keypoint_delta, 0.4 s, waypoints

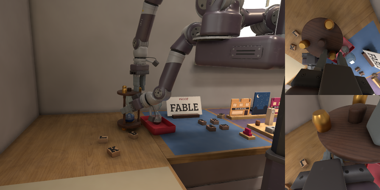R -81 260 857, -77 49 41, 48 0 88, 12. L -12 157 909, 0 100 0, 64 0 77, 35. Base. Camera 365, 1 21 98, 100 -3 0

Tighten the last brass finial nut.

R499499501507503509495503487 L500500500449500511550501490 B500500500
